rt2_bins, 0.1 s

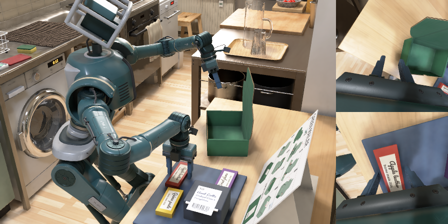R 348 -263 826, 0 0 -100, 94 -35 0, 66. L 504 208 959, 34 -17 -92, -1 -98 18, 36. Base. Camera 402 -1393 1682, -7 88 -47, 100 7 -2

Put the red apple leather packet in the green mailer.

0 128 128 128 128 128 128 156 128 128 128 128 128 128 172 128 128 128
